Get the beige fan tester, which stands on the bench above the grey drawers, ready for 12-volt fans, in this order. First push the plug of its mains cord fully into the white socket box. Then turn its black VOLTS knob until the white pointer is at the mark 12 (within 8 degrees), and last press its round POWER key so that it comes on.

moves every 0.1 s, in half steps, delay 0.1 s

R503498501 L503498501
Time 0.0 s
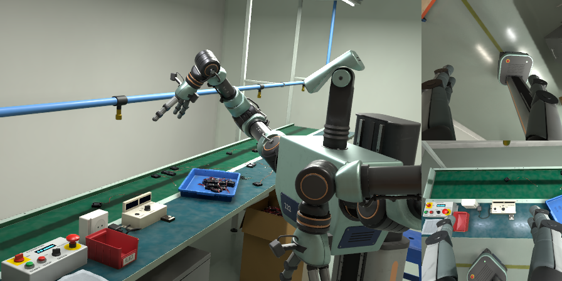C511 R464561636446580526543500590126t500425646i512574647m488574647e538563667 L550614438500600500466500594126t500575645i512426647m488426647e624542412

R503494501e500496500 L502496499
R503486501e500488500 L502488499e499490498
R502476499e500478500 L503476501e500478500
R504464498e498466501 L503464501e500466500
R504454500e509446500 L503454501e501456502
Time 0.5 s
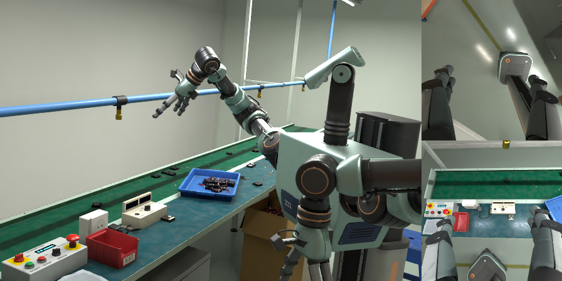C511 R464557636446580526543500590126t500425646i512574647m488574647e538560667 L550610438500600500466500594126t500575645i512426647m488426647e624539412

R503446501e533418499 L502448499e502444508
R502448499e532420497 L502450499e501444511
R504454498e511446499 L503454501e500454504
R502456499e498460501 L503458501e500458500
R500458500e496464502 L500460500e499460498
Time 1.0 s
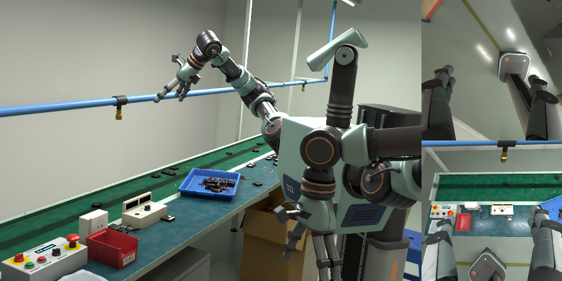C511 R465544636446580526543500590126t500425646i512574647m488574647e543543667 L550597438500600500466500594126t500575645i512426647m488426647e624526414

R500456500e498460501 L500458500e500458500
R503456501e500458500 L503456501e500458500
R504454500e504454500 L504456500e501458502
R504456500e504456500 L504456500e501458502
R503458501e496466500 L502458499e499462498
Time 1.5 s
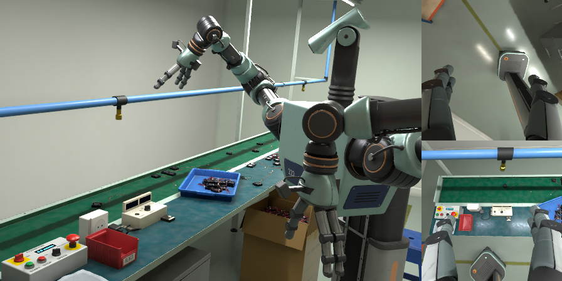C511 R464532636446580526543500590126t500425646i512574647m488574647e543531667 L550586438500600500466500594126t500575645i512426647m488426647e624514414

R503458501e498462501 L501458502e499460498
R502460499e500462500 L501460502e500460500
R502458499e500460500 L502458499e500460500
R504456500e498460501 L503458501e499460498
R504456500e498462501 L503458501e499460498
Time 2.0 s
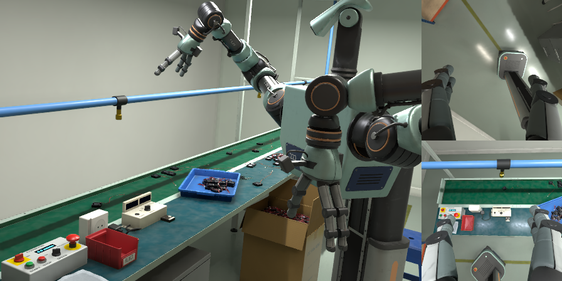C511 R464521636446580526543500590126t500425646i512574647m488574647e543520667 L550574438500600500466500594126t500575645i512426647m488426647e624503414

R502460499e491470500 L503462501e498464496
R502466499e465498502 L502466499e497474490
R503478501e462514501 L502478499e497486490
Re484506499
hold
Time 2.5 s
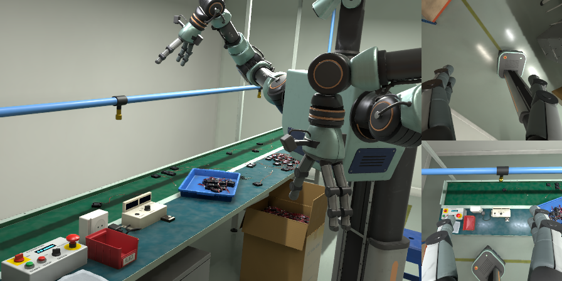C511 R464513636446580525543500590126t500425646i512574647m488574647e537516667 L550566438500600500466500594126t500575645i512426647m488426647e624495412

hold
hold
hold
R502498499
R497500499498500501500
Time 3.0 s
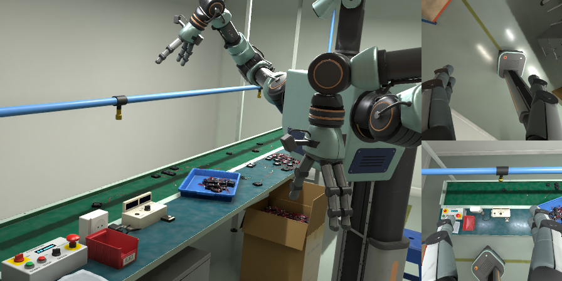C511 R464513636446580526543500590126t500425646i512574647m488574647e538516667 L550566438500600500466500594126t500575645i512426647m488426647e624495412

R486506498492502502500 L503498501
R469516495483506502500
R451528495476510501500
R437540494467514501500
R422556492458518501500
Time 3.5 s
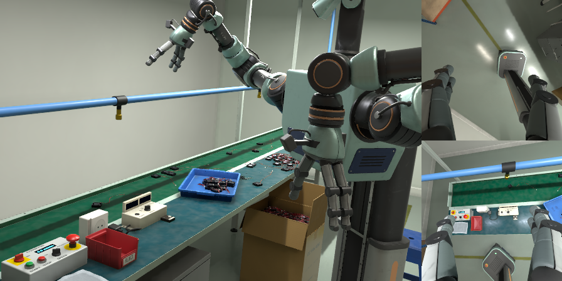C511 R456518635447583517548513587126t500425646i512574647m488574647e534518667 L550566438500600500466500594126t500575645i512426647m488426647e624494412

R411574491452524497500e447560484
R403596493450530494500e453564481
R403616494446536491500e455572478
R409638496447540488500e461582475
R420658502450546485500
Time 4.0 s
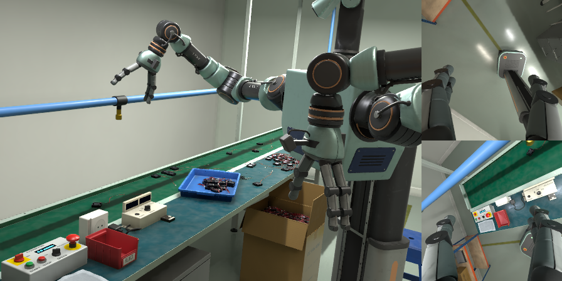C511 R430545632453588490570544556126t500425646i512574647m488574647e521535662 L550567438500600500466500594126t500575645i512426647m488426647e624495412

R434678502452550479500
R453692503457552477500
R474702502463552474500
R494698501469550473500
R513688500474548475500
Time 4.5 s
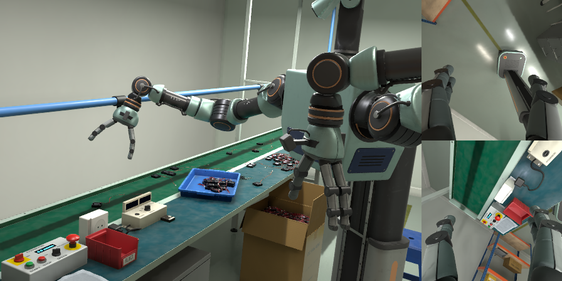C511 R417596632464589473593537499126t500425646i512574647m488574647e515559652 L550566438500600500466500594126t500575645i512426647m488426647e624495412

R529674499479544477500
R536648500485536478500
R538622497488530481500
R532586497493522486500
R521550498498512492500
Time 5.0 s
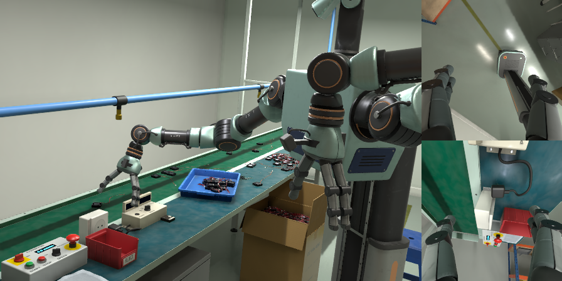C511 R424638632473591469591514462126t500425646i512574647m488574647e519576644 L550566438500600500466500594126t500575645i512426647m488426647e624495412

R513522498500506496500
hold
R502496499
hold
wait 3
R504494500
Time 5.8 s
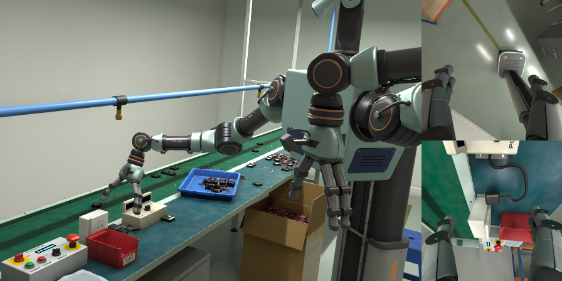C511 R426643632474592469590511458126t500425646i512574647m488574647e520579643 L550566438500600500466500594126t500575645i512426647m488426647e624495412

hold
hold
hold
R499512498t500506500i500494500m500494500
R496524496t500512500i500488500m500488500
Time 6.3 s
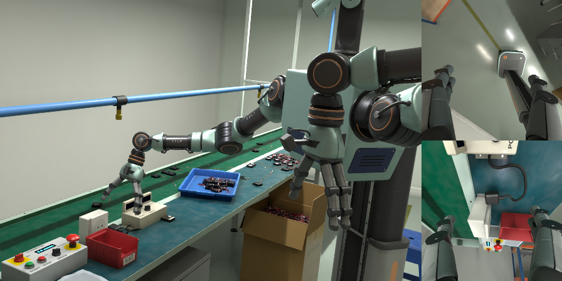C511 R426643632474592469590511458126t500425646i512574647m488574647e520578643 L550566438500600500466500594126t500575645i512426647m488426647e624495412

R494530492m500489500
R495530494t500510499i500490499m500490499
R496530493498498501500t500507500i500489500m500489500
R497530495t500506500i500489500m500489500
R497530495t500506500i500488500m500488500
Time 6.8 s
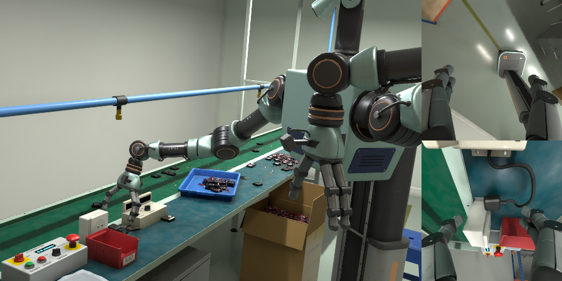C511 R425652630475591468590511458098t500441646i512556647m488556647e517582638 L550566438500600500466500594126t500575645i512426647m488426647e624495412

R496530496t500506500i500489500m500489500
R495530494t500507500i500488500m500489500
R497528495t500508500i500488500m500488500
R498526496t500509500i500495500m500495500
R499522498t500509500i500495500m500495500
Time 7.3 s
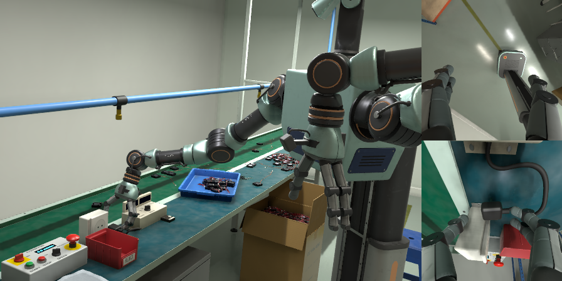C511 R423660629475591468590511458072t500451646i512539647m488540647e513583631 L550566438500600500466500594126t500575645i512426647m488426647e624495412

R501512497t500509500
Rt500508500
Rt500506499i500491499m500492499
Rt500502500i500499500m500499500
Rt500509499i500493499m500493499
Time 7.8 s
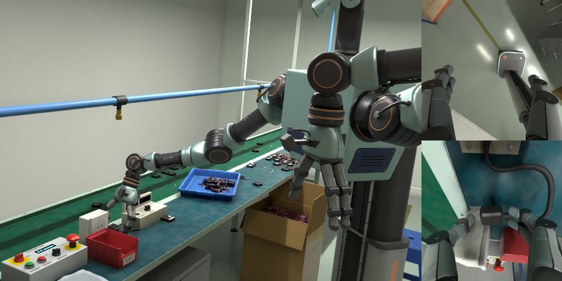C511 R423663628474591468590511458055t500462645i512534647m488534646e511584629 L550566438500600500466500594126t500575645i512426647m488426647e624495412

Rt500501500i500499500m500499500
Rt500505500i500495500m500495500
Rt500505500i500496500m500496500
Rt500505500i500495500m500496500
Rt500505500i500495500m500495500
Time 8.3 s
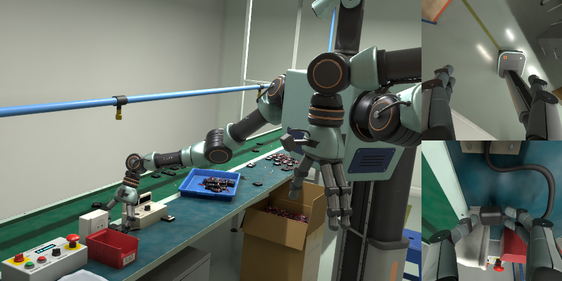C511 R423663628474591468590511458044t500469645i512529646m488529646e511584629 L550566438500600500466500594126t500575645i512426647m488426647e624495412

Rt500505500i500496500
Rt500505500i500496500m500496500
Rt500501500i500499500m500500501
Rt500513496i500490497m500490497
Rt500525491i500481494m500480494
Rt500532485i500474491m500474490
